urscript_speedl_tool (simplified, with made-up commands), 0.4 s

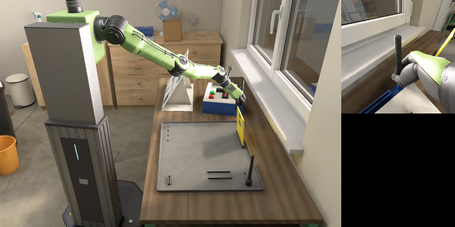R 396 733 1426, 48 83 29, 42 8 -90, 0, tips 26 43 120, 23 54 123, 7 62 126, -10 43 56. Base. Camera 825, -1 49 87, 100 2 0

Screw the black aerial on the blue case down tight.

speedl(in_tool([-0.002, -0.001, 0.000, 0.00, 0.00, 0.00]), a=5)
rq_move(240)
set_thumb([0.014, -0.040, 0.013])
set_index([0.003, 0.026, 0.008])
set_middle([0.002, 0.041, 0.014])
set_ring([0.000, 0.000, 0.000])
set_base([0.000, 0.000, 0.000])
